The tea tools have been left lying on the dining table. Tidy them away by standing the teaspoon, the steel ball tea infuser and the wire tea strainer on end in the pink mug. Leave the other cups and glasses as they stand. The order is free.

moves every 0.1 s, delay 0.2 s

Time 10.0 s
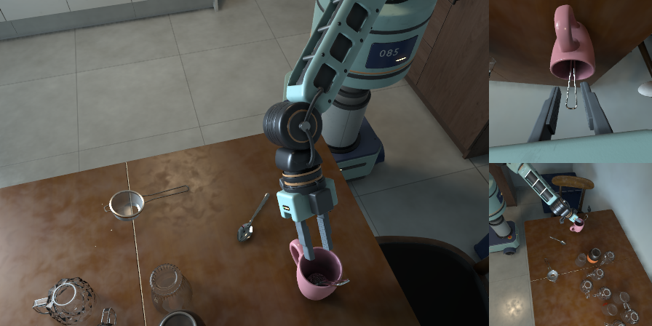C553 R529665321522576439577525559030e558576432

R485504528498474531500
R484506530498474531500
R482508532499474531500
R482510532500474531500
R482510532502473531500
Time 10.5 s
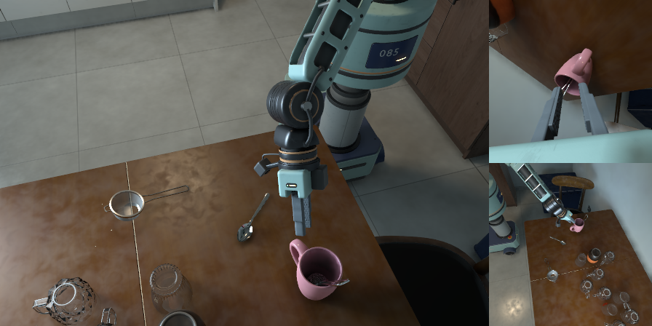C553 R522667332509580440530555578023e556566438

R482511532503473531500
R482512532504473530500e482488517
R483513532505473530500e480490518
R483513530506472529500e482493516
R485513528507472529500e486495512
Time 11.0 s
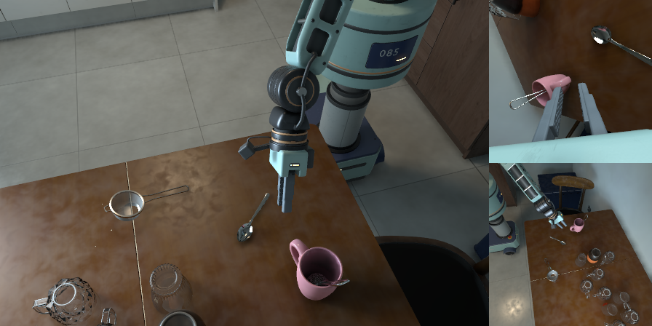C553 R515671345496582442475555580023e551560443

R485512525509473529500e491496509
R487511523509473528500e496497504
R489511519509475526500
R490511516508478522500
R493510513507484517500
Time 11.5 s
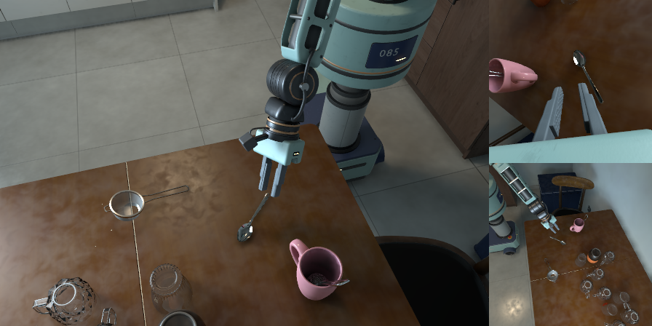C553 R507677358482582446423522560023e545558448

R495506508505490510500
R499503504503495505500
R499501502501498502500
hold
hold
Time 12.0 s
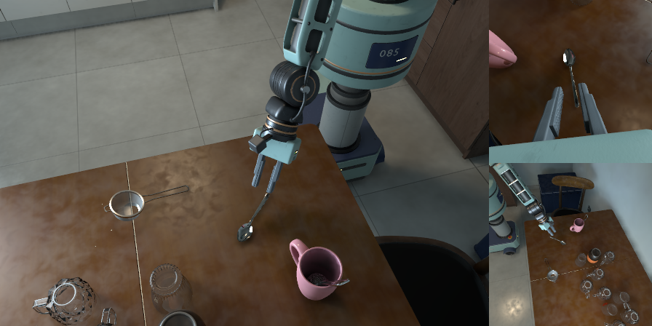C553 R504681361475582449410500544023e545558448

hold
hold
R498499501
R498500501
R498505501
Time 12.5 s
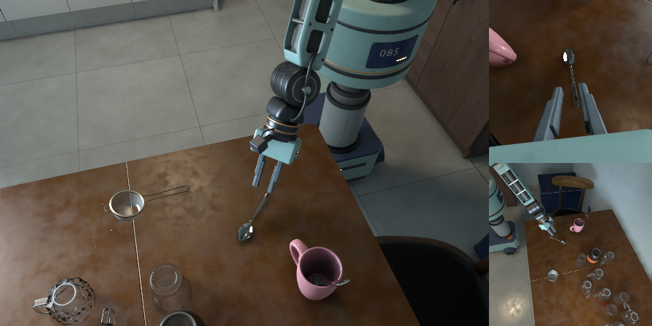C553 R505681361475582448410500543023e545558448

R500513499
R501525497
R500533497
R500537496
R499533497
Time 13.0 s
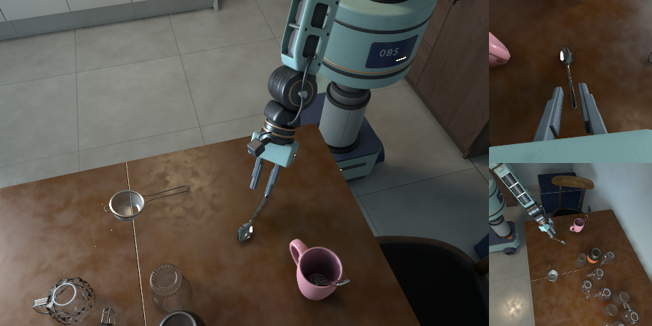C553 R504686362475582449410500544023e541564447

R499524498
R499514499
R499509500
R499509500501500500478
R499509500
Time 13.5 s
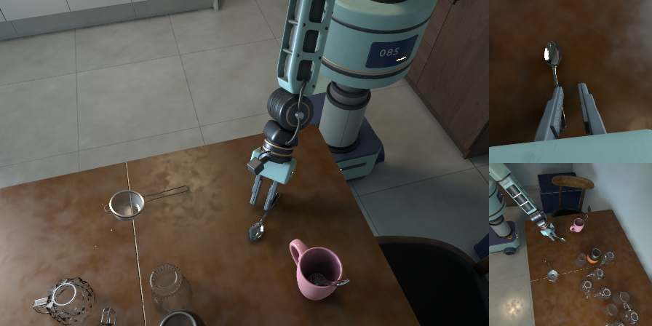C553 R504696360475582448410501543022e537571446

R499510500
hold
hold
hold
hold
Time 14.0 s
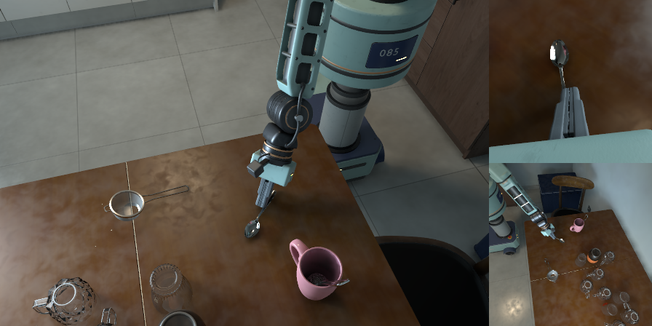C553 R504697360476582448410501543000e537572445

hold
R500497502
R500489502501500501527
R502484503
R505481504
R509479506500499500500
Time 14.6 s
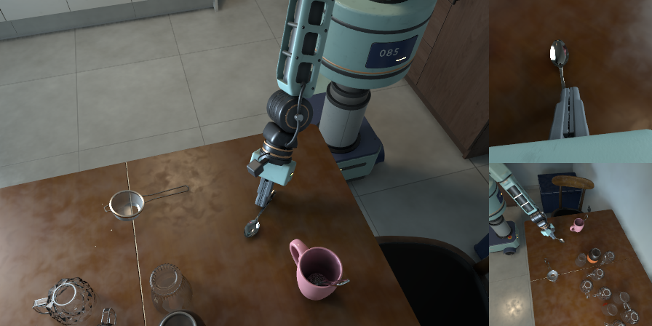C553 R503696360475582448410500544000e539570445

R511477508
R510478508
R508483506
R505490504
R503495502500499500500
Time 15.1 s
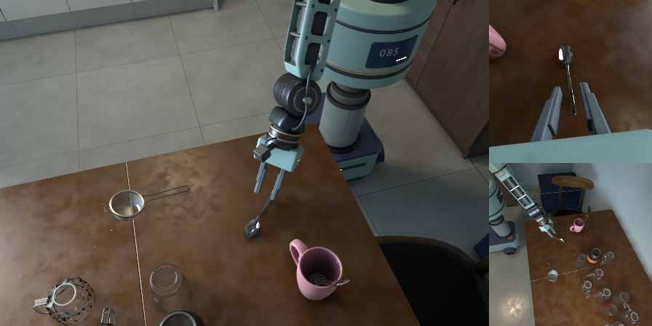C553 R507687363475582448410500543027e541561448

hold
hold
R500499500
hold
hold
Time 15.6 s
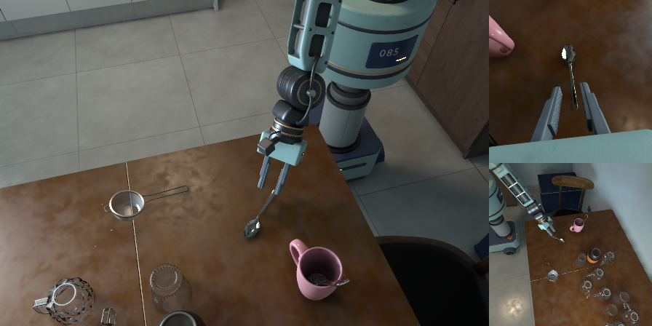C553 R508685364476582448409500542027e542560449

hold
R500500500
R499502500
R499507500500501500500
R499514499500502500500
R498523498
R498527497500502500500
R497528498500502500500
